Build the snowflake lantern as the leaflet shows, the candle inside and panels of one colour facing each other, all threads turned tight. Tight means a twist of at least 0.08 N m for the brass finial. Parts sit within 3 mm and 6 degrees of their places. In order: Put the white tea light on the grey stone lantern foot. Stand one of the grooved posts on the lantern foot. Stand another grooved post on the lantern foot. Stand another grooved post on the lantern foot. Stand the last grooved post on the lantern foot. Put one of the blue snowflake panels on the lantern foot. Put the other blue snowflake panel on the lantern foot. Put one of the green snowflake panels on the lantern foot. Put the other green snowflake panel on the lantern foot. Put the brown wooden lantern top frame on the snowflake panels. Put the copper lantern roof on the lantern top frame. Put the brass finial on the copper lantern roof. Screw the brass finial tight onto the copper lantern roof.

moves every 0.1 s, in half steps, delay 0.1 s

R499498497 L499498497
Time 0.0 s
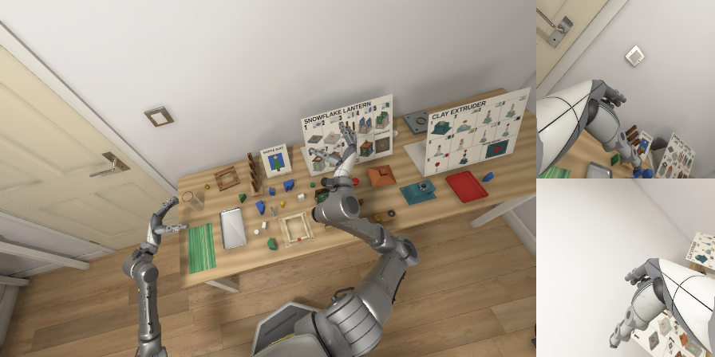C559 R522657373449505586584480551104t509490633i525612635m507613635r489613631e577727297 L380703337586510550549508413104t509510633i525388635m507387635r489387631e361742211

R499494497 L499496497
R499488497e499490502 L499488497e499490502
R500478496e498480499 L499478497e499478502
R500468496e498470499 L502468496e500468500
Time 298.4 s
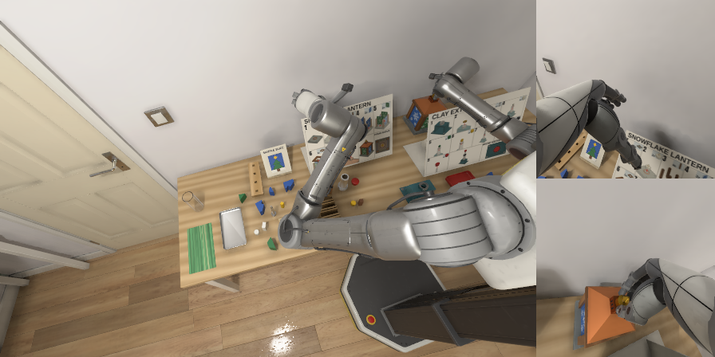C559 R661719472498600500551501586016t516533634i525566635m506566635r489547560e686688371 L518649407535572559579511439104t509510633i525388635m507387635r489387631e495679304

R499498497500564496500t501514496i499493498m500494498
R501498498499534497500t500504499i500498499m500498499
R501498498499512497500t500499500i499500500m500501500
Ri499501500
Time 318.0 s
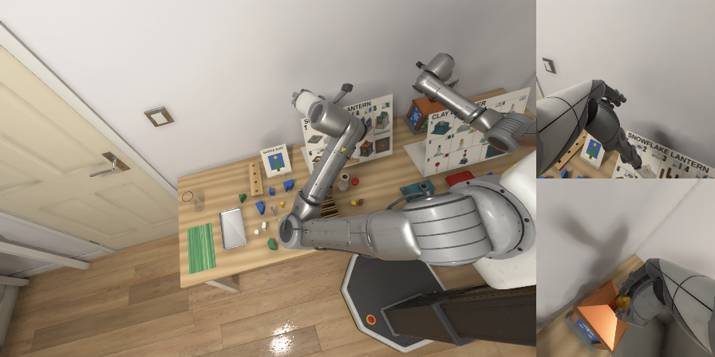C559 R660719472500600500590500545023t515530634i525569636m506570635r489547560e675683380 L518649407535572559579511439104t509510633i525388635m506387635r489387631e495679304

R501498498500468500500t499497500i500505499m500505500r500498505
R504498497500442500500i500505499
R504498497500418500500i500503500r500499506
R504498497499406502500r500499506e604498472
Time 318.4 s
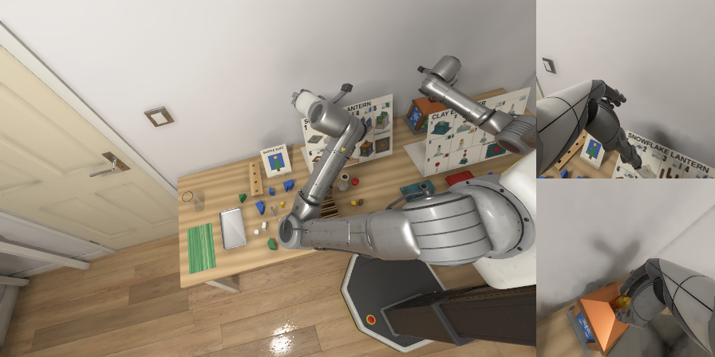C559 R660719472501600500572500570031t515527634i525574635m506574635r489545565e682683378 L518649407536572559579511439104t509510633i525388635m507387635r489387631e495679304

R504498497499402502500r500499505
R504498497501400503500r500499504
R501498498501398503500r500499502
R501496498501398503500e593440506
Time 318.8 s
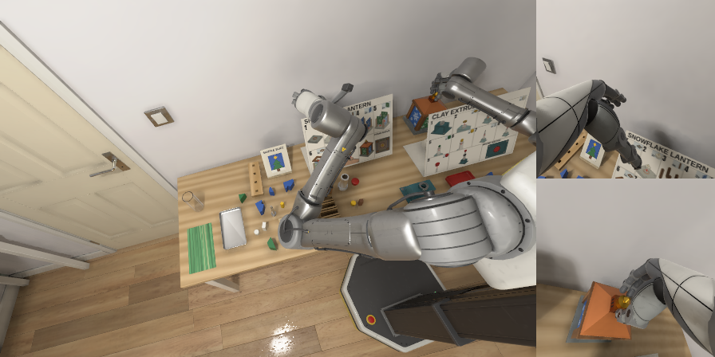C559 R660720472501600499507500600031t515527634i525575635m506575635r489544571e703681373 L518649407536572559579511439104t509510633i525388635m507387635r489387631e495679304

R502496496500400504500
R504496497500400504500
R503496499498400504500
R503494499498402504500e509424558
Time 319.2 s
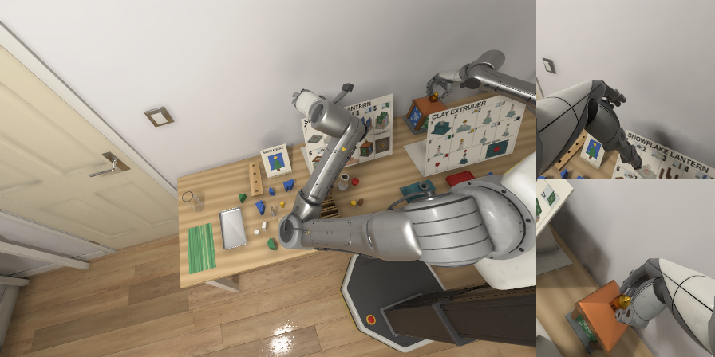C559 R661720471502600500438501579031t515527634i525575635m506575635r489543571e721667376 L518649407535572559579511439104t509510633i525388635m506387635r489387631e495679304

R502492501498402504500
R500492500498400504500
R498492499498400504500
R496494496499408502500
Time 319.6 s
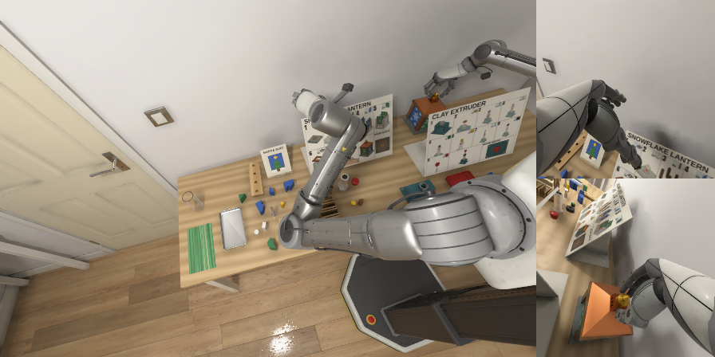C559 R661720472501600500402501518032t515527634i525575635m506575635r489543571e718654388 L518649407535572559579511439104t509510633i525388635m507387635r489387631e495679304

R496494496499426502500
R497492496497452501500
R497494496498478499500
hold
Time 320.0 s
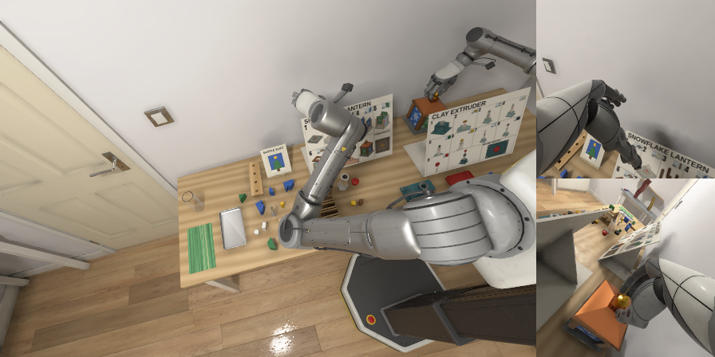C559 R661720472499600500404499472032t515527634i525575635m506575635r489543571e704649399 L518649407535572559579511439104t509510633i525388635m506387635r489387631e495679304

hold
hold
hold
R500496496
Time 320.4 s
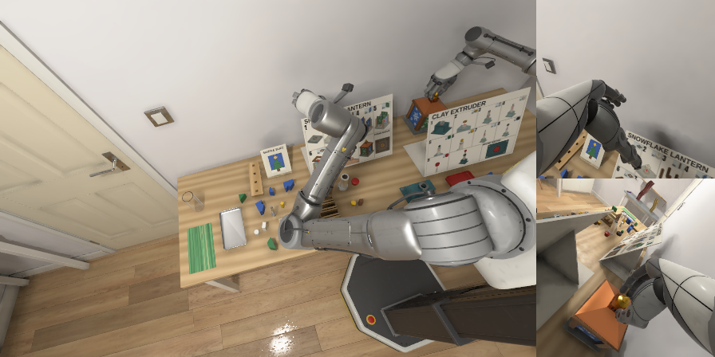C559 R661720472500600500404500471032t515527634i525575635m506575635r489543571e702648400 L518649407535572559579511439104t509510633i525388635m506387635r489387631e495679304

R500494496i500498500m500499500
Rt501504500i500495500m500496500
hold
Ri500495500m500496500
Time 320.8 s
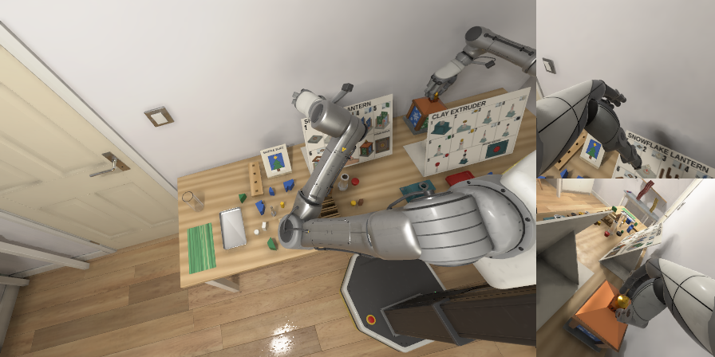C559 R661719472500600500404500471027t515529634i525572635m506572635r489543571e703648400 L518649407535572559579511439104t509510633i525388635m506387635r489387631e495679304

Rt500503501i500495500m500496501
Ri500495500m500496501
Rt501503500i500495500m500495500
Rt500499500i500500499m500494500
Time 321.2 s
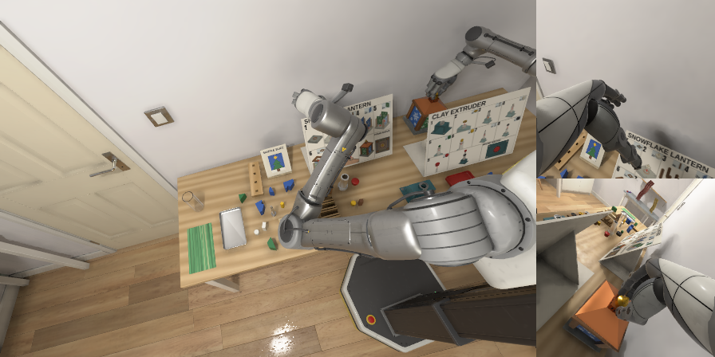C559 R661719472500600500404500471020t515531635i526567636m506568636r489543571e703648400 L518649407535572559579511439104t509510633i525388635m506387635r489387631e495679304

Rt500502499i500498499m500499499
Rt501511497i499495498m500497498r500500499
Rt502520495i499491498m500494497r500500497
Rt502518495m500493497
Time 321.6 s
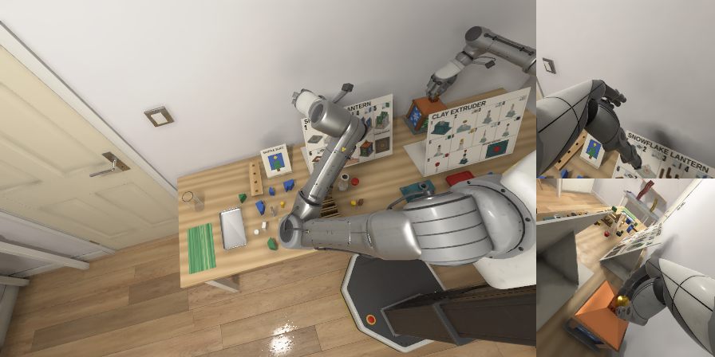C559 R661719472500600500404500471018t515532634i526566635m506566635r489543571e703648400 L518649407535572559579511439104t509510633i525388635m507387635r489387631e495679304

Rt501516496r500500497
R500498496t501516496i498490497m500492497r500500497
R500500496500504500500t501516495r500500497
R499500497500522500500t501517495r500500497
R499498497500544500500t502519494i498490497r500501497
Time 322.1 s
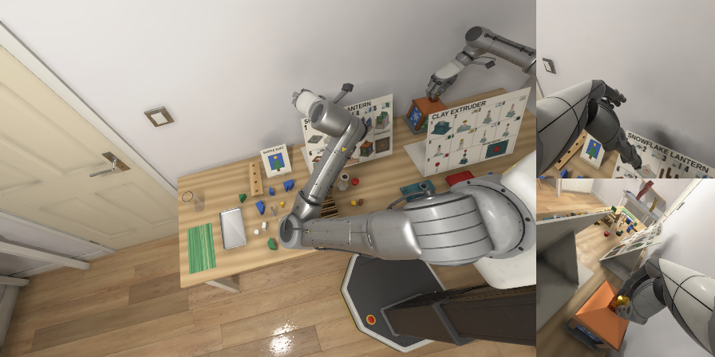C559 R661719472500600500404500472016t516533634i526565636m507565635r489543566e703649400 L518649407535572559579511439104t509510633i525388635m506387635r489387631e495679304

R502498496500568500500t502521493i498489496m499491496r500501497
R504500497502586501500t502523493r500501497
R502500496503594499500t502522493
R500500496502596501500t502522493r500501498
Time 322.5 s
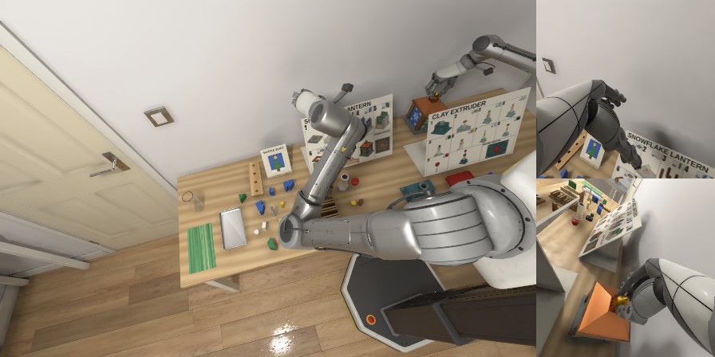C559 R661719472501600499403501526016t516533634i527565635m506565635r489545562e720654387 L518649407536572559579511439104t509510633i525388635m506387635r489387631e495679304

R497500496502596501500t502522493i497488496
R497498496504596502500t502522493r499502499
R497498496504596502500t502522493e474578453
R497498496504594500500t502522493
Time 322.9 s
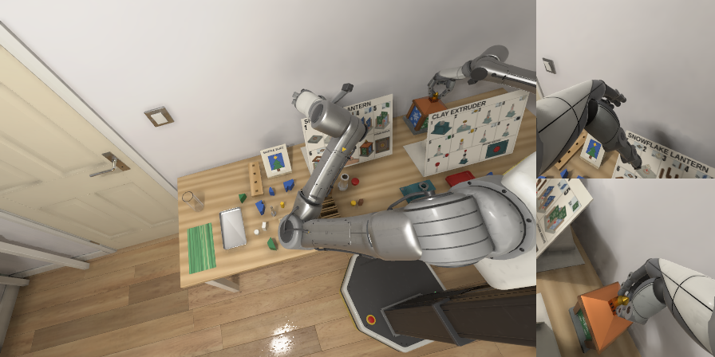C559 R661719472500600498436501577016t516533634i526565635m506565635r489546560e724660379 L518649407535572559579511439104t509510633i525388635m507387635r489387631e495679304

R497498496503580499500t502522493
R498498499503562499500t502522493
R498498499501550498500t502522493
R499498497501546498500t502522493
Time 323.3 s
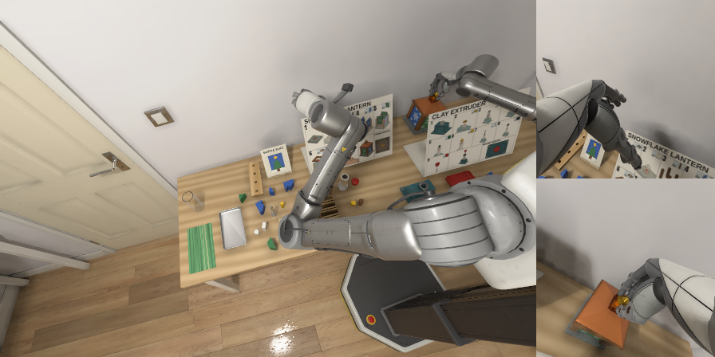C559 R661719472499600500494500600016t516533634i526565635m506565635r488547560e712676373 L518649407535572559579511439104t509510633i525388635m506387635r489387631e495679304

R499498497501546498500t502522493
R499498497501546498500t502522493
R498498499499546497500t502522492
R498498499499546497500t502522492e451510518
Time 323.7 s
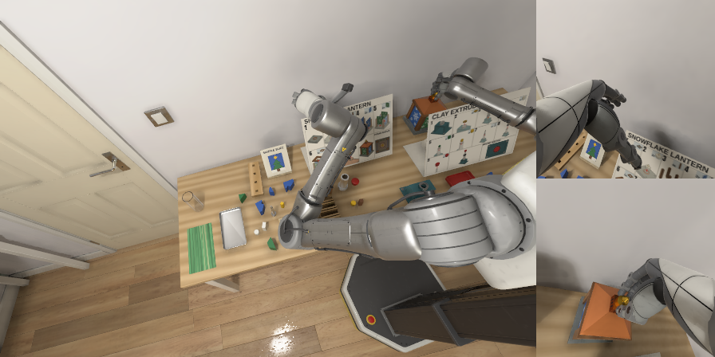C559 R661719472499600500522500597016t516533634i526565635m506565635r488547560e705680373 L518649407535572559579511439104t509510633i525388635m507387635r489387631e495679304

R501498498501546498500t502522493
R501498498501544498500t502522493m500490496
R501498498499546497500t502522493
R499498497499544497500t502522493
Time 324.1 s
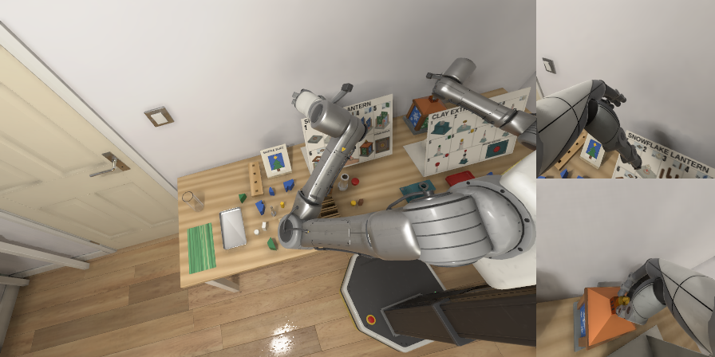C559 R661719472499600500552500585016t516533634i526564635m506566635r488547560e696682375 L518649407535572559579511439104t509510633i525388635m507387635r489387631e495679304

R499498497500528500500t502522492i498491496
Rt502522492i498492497m499488495
Rt502522493
Rt502522493i498493498
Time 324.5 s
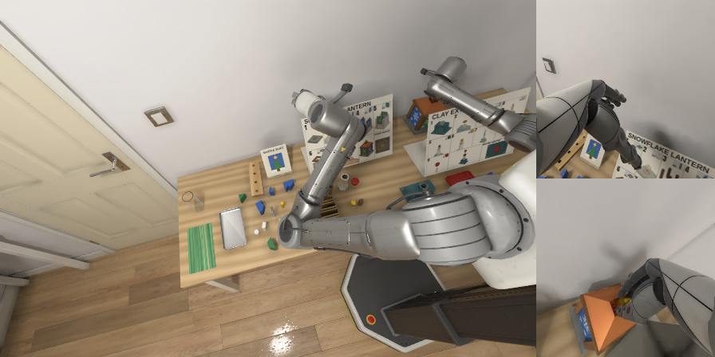C559 R660719472500600500568500573015t516533634i526562634m507567636r488547560e689683377 L518649407536572559579511439104t509510633i525388635m507387635r489387631e495679304

Rt501517495i498495498m500490496
Rt500506499i500498500m500497499
Rt500499500i500500499m500501500
hold
Ri500501500m500501500
Rt500500499i500501500
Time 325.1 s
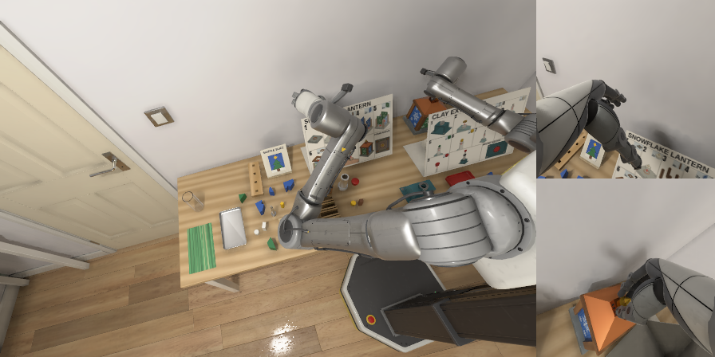C559 R660719472500600500568500573018t515531635i526563634m506569636r488547560e689683377 L518649407535572559579511439104t509510633i525388635m506387635r489387631e495679304

Rt500498499i500503500m500503500
Rt499494500i500509500m500507500r500499503
Rt499493500i500513500m500509499r501497506
Rt499496500i499512500m500504499r501497507
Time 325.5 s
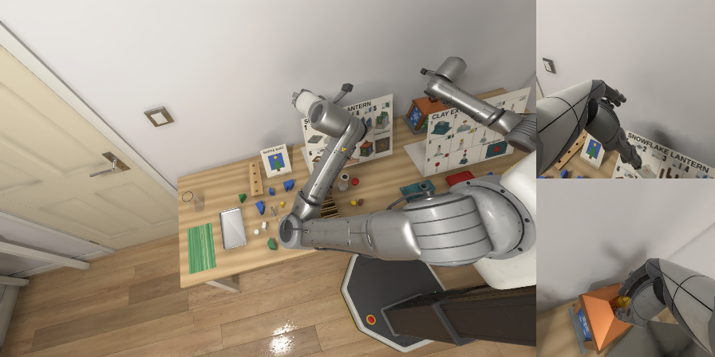C559 R661719472500600500569500573031t515526634i526572635m507575635r489545563e689683377 L518649407535572559579511439104t509510633i525388635m507387635r489387631e495679304

Rt500499500i499504501r500498507
Rm500499500
Ri500497500r500500503
Ri500498500
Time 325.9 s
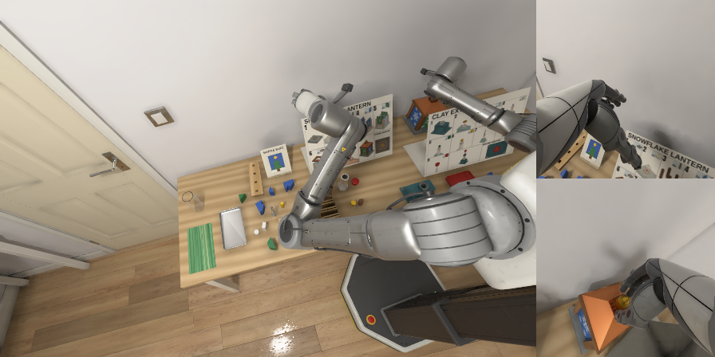C559 R661719472500600500569500573035t514525634i525576635m507576635r489543570e689683377 L518649407535572559579511439104t509510633i525388635m506387635r489387631e495679304

Rr500500501
Rr500500501
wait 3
R503498499
hold
R504498497
hold
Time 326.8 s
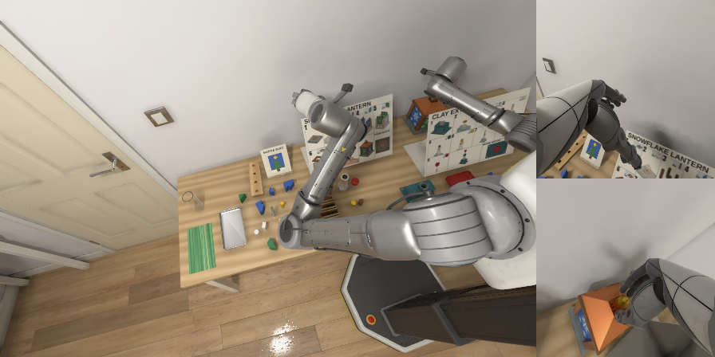C559 R661719472500600500569500573034t514525634i525575636m507576635r489543571e689683377 L518649407535572559579511439104t509510633i525388635m506387635r489387631e495679304

hold
hold
R501496498
Rt500501500i500498500m500499500
R499496497t501505500i500495500m500496500
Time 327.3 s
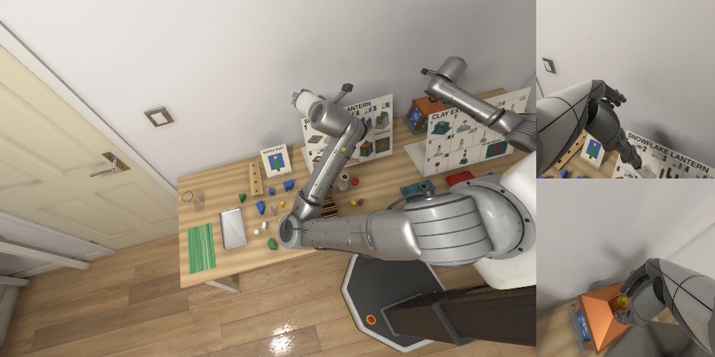C559 R661719472500600500568500573034t514525634i525575636m507576635r489543571e689683377 L518649407535572559579511439104t509510633i525388635m506387635r489387631e495679304

Ri500495500
Rt501504500i500495500m500496500
Rt501504500i500495500m500496500
Ri500495500m500496500
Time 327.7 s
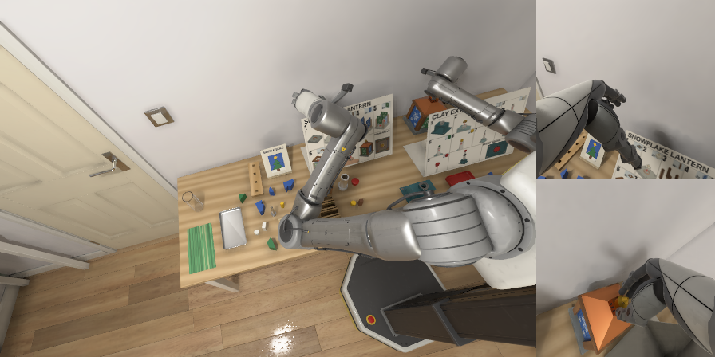C559 R661719472500600500568500573024t515530634i525569636m507572635r489543571e689683377 L518649407535572559579511439104t509510633i525388635m506387635r489387631e495679304

Rt501503500i500494500m500496500
Rt500499500i500499499m500496500
Ri500500499m500496500
Rt500499500m500496500
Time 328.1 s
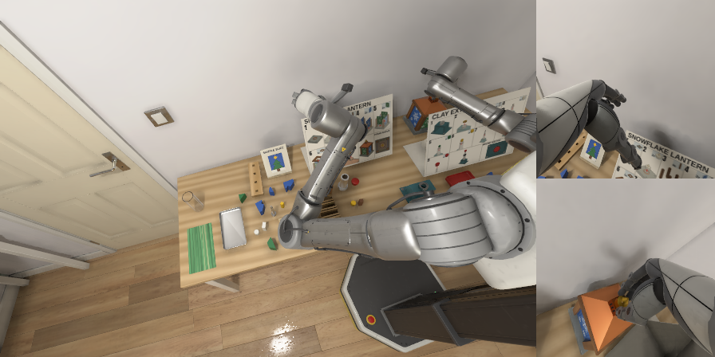C559 R661719472500600500569500573021t515530634i526567635m507567635r489543571e689683377 L518649407535572559579511439104t509510633i525388635m506387635r489387631e495679304

Rt501512497i499492498m500497498r500500499
Rt502521494i498488497m500494497r500500497
Rt501515496i499492498m500496498
R501498498t501516495i498491497m500494497r500500497
R501500498501502498500t502519495i498489497m500493497r500500497
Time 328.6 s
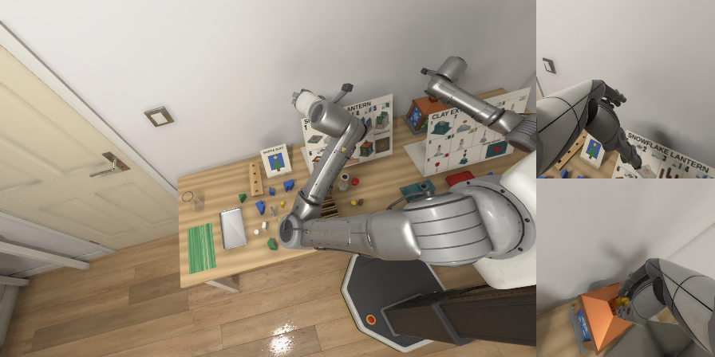C559 R661719472500600500568500573017t516533634i526566635m507566635r489543569e689683377 L518649407535572559579511439104t509510633i525388635m507387635r489387631e495679304

R501500498501514498500t502520493i498488496m500492496r500500497
R501498498500526500500t502520494r500500497
R501500498500534500500t502523492i497487495m499491496r500501497
R499500497500536500500t502523492r500501497
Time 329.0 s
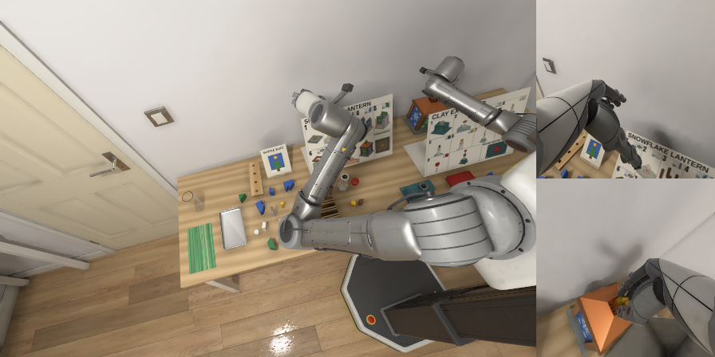C559 R661719472500600500575500566016t516533634i526565635m507566634r489543565e686683378 L518649407535572559579511439104t509510633i525388635m506387635r489387631e495679304

R501498498498534499500t503526490i497487495m499489495r500501497
R502498496498532499500t503529489i497486495m499488495
R502498496500522500500t503529489r500501498
Rt503528489e493492510
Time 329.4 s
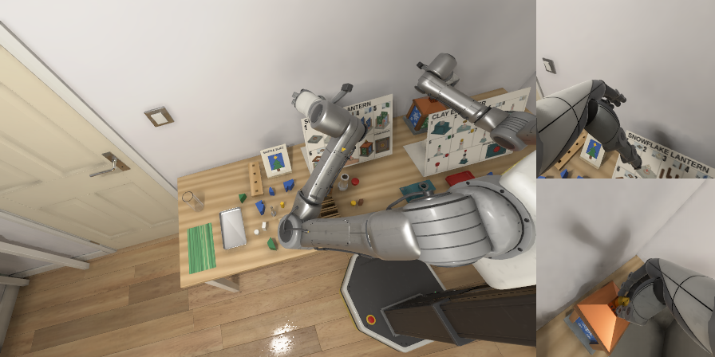C559 R661719472500600500589500546016t516533634i526565635m506566634r489545562e678682381 L518649407535572559579511439104t509510633i525388635m506387635r489387631e495679304

Rt503528490r500502499
Rt503528489
Rt502528489
Rt502521493i498489496m500491496
